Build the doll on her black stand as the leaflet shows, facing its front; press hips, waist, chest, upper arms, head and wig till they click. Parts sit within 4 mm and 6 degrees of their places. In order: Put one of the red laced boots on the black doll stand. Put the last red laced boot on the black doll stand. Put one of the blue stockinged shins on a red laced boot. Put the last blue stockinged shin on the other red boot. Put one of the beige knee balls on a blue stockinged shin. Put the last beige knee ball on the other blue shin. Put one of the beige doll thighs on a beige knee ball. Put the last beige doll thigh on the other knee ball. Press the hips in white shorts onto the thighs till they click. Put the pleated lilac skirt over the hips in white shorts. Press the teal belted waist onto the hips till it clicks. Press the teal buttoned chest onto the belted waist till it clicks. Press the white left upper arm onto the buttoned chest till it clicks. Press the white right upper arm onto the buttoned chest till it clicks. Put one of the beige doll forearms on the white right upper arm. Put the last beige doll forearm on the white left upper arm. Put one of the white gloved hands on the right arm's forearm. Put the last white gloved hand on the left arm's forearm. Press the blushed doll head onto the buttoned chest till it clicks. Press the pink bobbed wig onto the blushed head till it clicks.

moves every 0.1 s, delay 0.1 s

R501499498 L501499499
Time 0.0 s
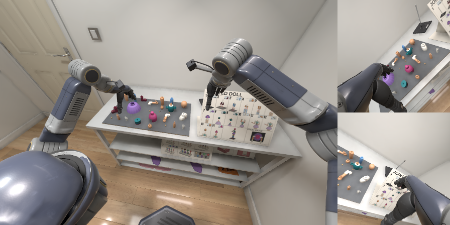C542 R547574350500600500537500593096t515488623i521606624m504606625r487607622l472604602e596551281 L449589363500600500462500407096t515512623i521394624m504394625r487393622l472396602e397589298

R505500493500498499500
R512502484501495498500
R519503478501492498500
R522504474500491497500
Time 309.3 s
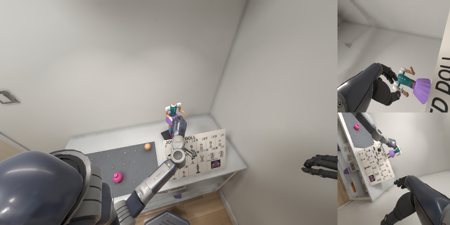C542 R614589270526594521439499579096t515488623i521606624m504606625r487607622l472604602e611596191 L513628365472547584453569445026t514474625i524433625m506433625r490460566l479461560e455637258

B484525496
B482530496
B485525496
B492513498
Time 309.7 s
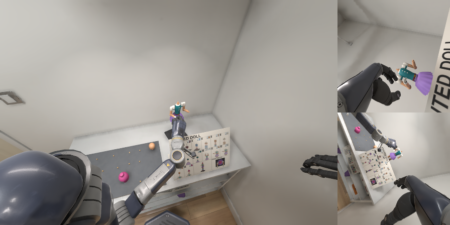C542 R614588270527594521439500579096t515488623i521606624m504606625r487607622l472604602e614596191 L513628365472547584454570445026t514474625i524433625m506433625r490460566l479461560e457637258

hold
hold
hold
hold
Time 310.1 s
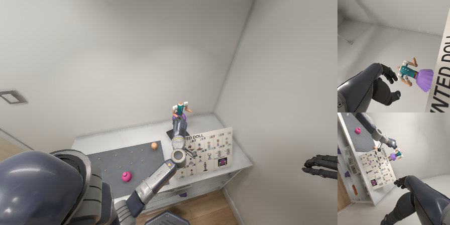C542 R614589270526594521439499579096t515488623i521606624m504606625r487607622l472604602e610596190 L513629365472547584453569445026t514474625i524433625m506433625r490460566l479461560e454637258

hold
hold
hold
hold
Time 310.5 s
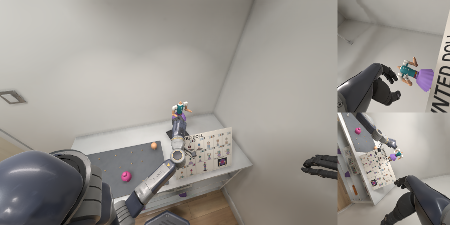C542 R614588270527594521439500579096t515488623i521606624m504606625r487607622l472604602e613596191 L513628365472547584454570445026t514474625i524433625m506433625r490460566l479461560e456637258

hold
L497499498496500498500t501501500i500498500m500498500
L491499496492500495500
L484502493488500494500
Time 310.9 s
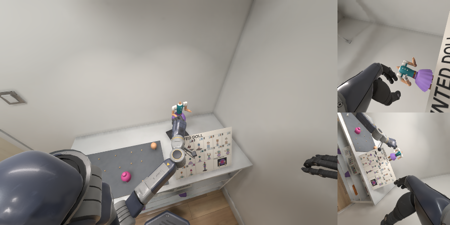C542 R614589270526594521439499579096t515488623i521606624m504606625r487607622l472604602e612596191 L512629365473553581455567441028t515475625i524432625m506431625r490460566l479461560e454637258

L478506490485501493500
L473509487484501491500
L469511485483501491500
L466514483483501491500
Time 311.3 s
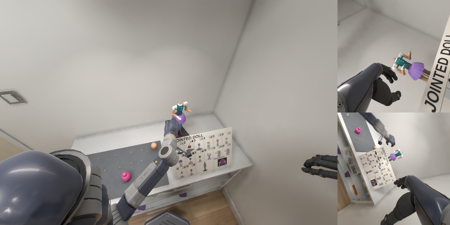C542 R614588270527594521439500579096t515488623i521606624m504606625r487607622l472604602e612596191 L501633359482573565462556426029t515475625i524431625m506431625r490460566l479461560e447636254

L463516481483501491500
L460517479483501491500
L458518478483501491500
L456520478483501491500
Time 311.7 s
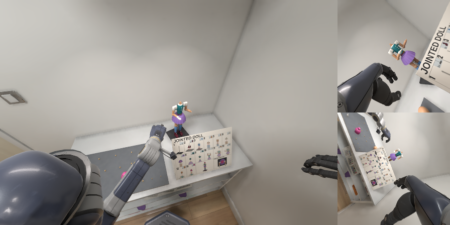C542 R614588270527594521439500579096t515488623i521606624m504606625r487607622l472604602e612596191 L484642350493589544467540415029t515475625i524431625m506431625r490460566l479461560e435632245

L456522477484501491500e469483477
L456522476485501492500
L456522476485501492500
L456522476486501492500
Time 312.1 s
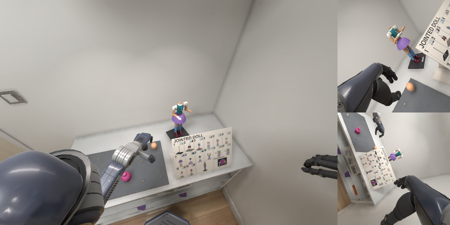C542 R614588271527594521439500579096t515488623i521606624m504606625r487607622l472604602e613596191 L465652339505597522469523408029t515475625i524431625m506431625r490460566l479461560e421623235

L456522477487501492500
L456523476488500493500e464464486
L456523476489500493500e466462488
L455523477490500494500e480472488
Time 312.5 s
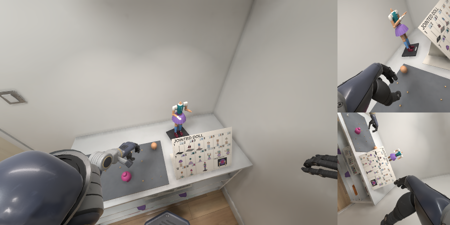C542 R614588271527594521439500579096t515488623i521606624m504606625r487607622l472604602e613596191 L446662328515599504470508405029t515475625i524431625m506431625r490460566l479461560e405608228

L456522477491500495500e502491486
L457522475493500496500e513501484
L458523475496501497500e510499486
L458524475
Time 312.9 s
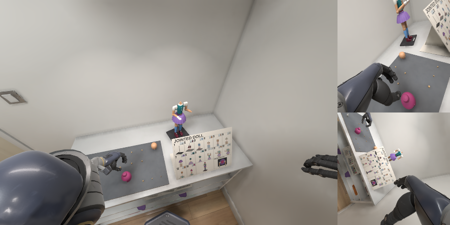C542 R614588271527594521439500579096t515488623i521606624m504606625r487607622l472604602e613596191 L427672318521598494470501405029t515475625i524431625m506431625r490460566l479461560e408606222

L458524475
L457524475
L458524475
L458524475
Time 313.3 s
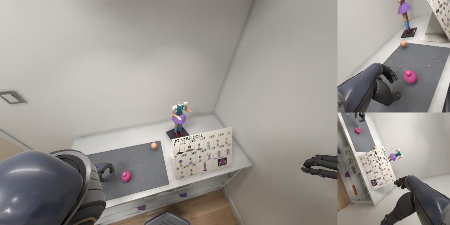C542 R614588271527594521439500579096t515488623i521606624m504606625r487607622l472604602e613596191 L408683307522597494470500405029t515475625i524431625m506431625r490460566l479461560e411606219

L459523476
L464522479
L469519482
L477516487
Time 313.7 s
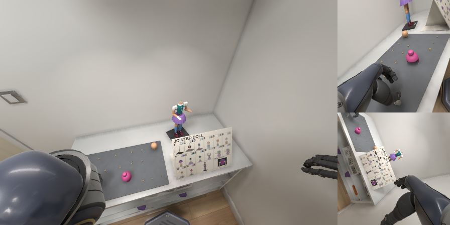C542 R614588271527594521439500579096t515488623i521606624m504606625r487607622l472604602e613596191 L392692298522597494469501405029t515475625i524431625m506431625r490460566l479461560e410609223

L484512491
L492507495
hold
hold
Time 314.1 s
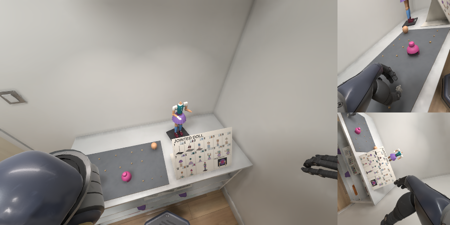C542 R614588271527594521439500579096t515488623i521606624m504606625r487607622l472604602e613596191 L387696296522597494469500405029t515475625i524431625m506431625r490460566l479461560e410610226

hold
hold
L500508499
L500517500
L500520501
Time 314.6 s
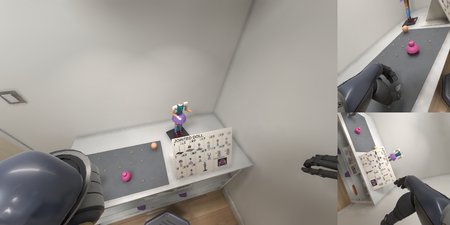C542 R614588271527594521439500579096t515488623i521606624m504606625r487607622l472604602e613596191 L387699295521597493469500405029t515475625i524431625m506431625r490460566l479461560e410612228

L500519500
L500514499
L500507500
hold
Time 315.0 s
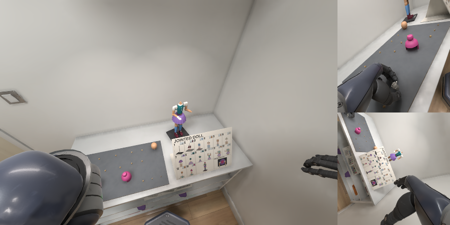C542 R614588270527594521439500579096t515488623i521606624m504606625r487607622l472604602e613596191 L387706295522597493469500405029t515475625i524431625m506431625r490460566l479461560e410614231

L500501499
Lt500495500i500503501m500503501
Lt500494500i500504501m500504501
Lt500494500i500505500
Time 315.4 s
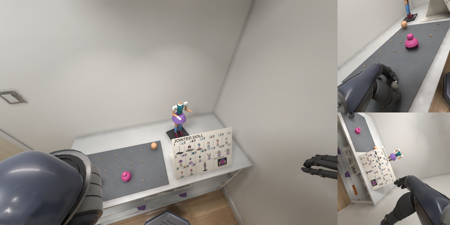C542 R614589271527594521439500579096t515488623i521606624m504606625r487607622l472604602e613596191 L387706296521598494469501405024t515472625i524433626m506432625r490460566l479461560e410614231

Lt500495500i500508499m500505500
Lt500495500i500507500m500506500
Lt500495500i500506500
Lt499500500i500506500m500505500
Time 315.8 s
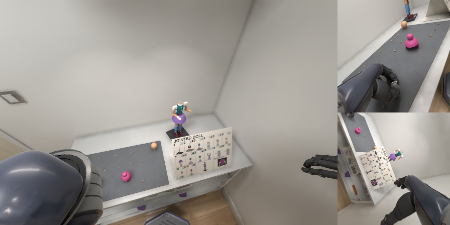C542 R614589271527594521439500579096t515488623i521606624m504606625r487607622l472604602e613596191 L387706296521598494469501405012t515467625i524441626m506438625r490460566l479461560e410614231

Li500507500m500505500
Li500506500m500505500
Li499501499m500505500
Lm500505500
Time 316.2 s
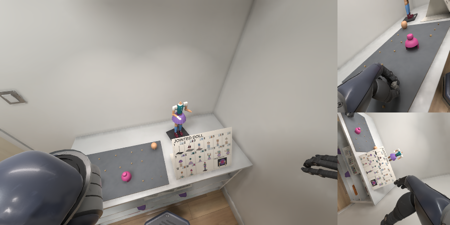C542 R614589271527594521439500579096t515488623i521606624m504606625r487607622l472604602e613596191 L387706296521598494469501405009t515469625i524446626m506443625r490460566l479461560e410614231

Lt501496499i499503499m500500499
Lt501491498i499506499m500501499r500500499l500500499
Lt501487496i499508498m500503498r500500497l500500497
L500500500t501487496i498509497m500505498l501500497
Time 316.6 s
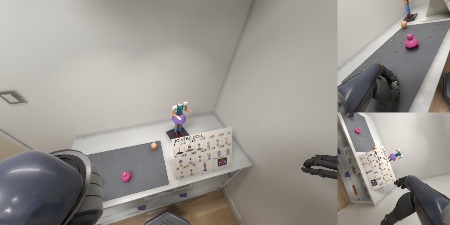C542 R614589271527594521439500579096t515488623i521606624m504606625r487607622l472604602e613596191 L387706296521598494469500405007t515467625i524447626m506444625r490460565l479461558e410614231

L499495500r500500497
L499490500r500500497l501499497e496493493
L500484499i498507497
L501481499r500500497
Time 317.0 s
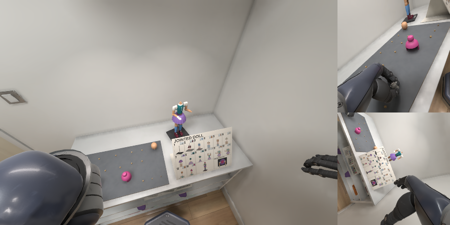C542 R614588271527594521439500579096t515488623i521606624m504606625r487607622l472604602e613596191 L387701295521598493469500405006t514467624i524448626m507444625r490460561l479460555e409612228

L500487500i499506498r500500497l500500498
hold
Lm499506497r500499497l500500498
hold
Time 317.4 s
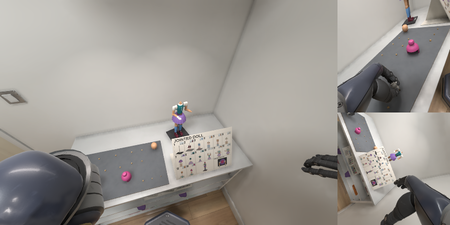C542 R614588271527594521439500579096t515488623i521606624m504606625r487607622l472604602e613596191 L387698296521598493469500405005t514466624i525448626m507443625r490460558l479460553e409610227

hold
L500500499t503488497r500499499l500499499
hold
L501500499
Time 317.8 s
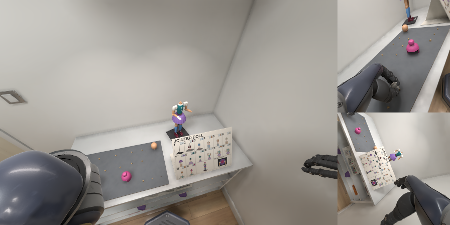C542 R614588271527594521439500579096t515488623i521606624m504606625r487607622l472604602e613596191 L387698296521597493469500405005t514467625i525448626m506444625r490459557l478459551e409610227

Lr499499499l500499499
hold
hold
L503484501499499498500
L509468502499498495500
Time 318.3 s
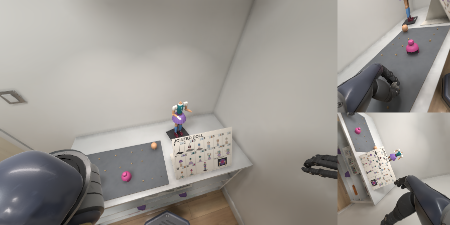C542 R614588271527594521439500579096t515488623i521606624m504606625r487607622l472604602e613596191 L388698296522597493470500405005t514467625i525448626m506444625r490458556l478458551e409609225

L521462503499497493500
L536465505499496492500
L549475506499496492500e513493480
L556485507499497493500e514497484
